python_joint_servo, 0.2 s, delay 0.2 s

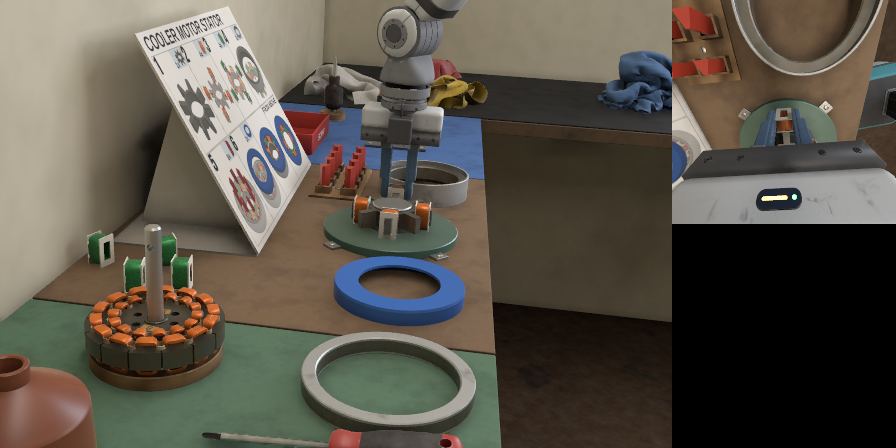R joints 37 43 99 0 37 61, 502 -338 43, 0 0 -100, -99 14 0, 22. Torso joints 481. Camera 581 747 382, 1 -94 -34, -100 -2 5
arm.servo_j([0.652, 0.753, 1.736, 0.001, 0.650, 1.061])
arm.gripper.move(0.022)
torso.move(0.481)

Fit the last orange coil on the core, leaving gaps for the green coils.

arm.servo_j([0.636, 0.750, 1.752, -0.001, 0.637, 1.084])
arm.gripper.move(0.013)
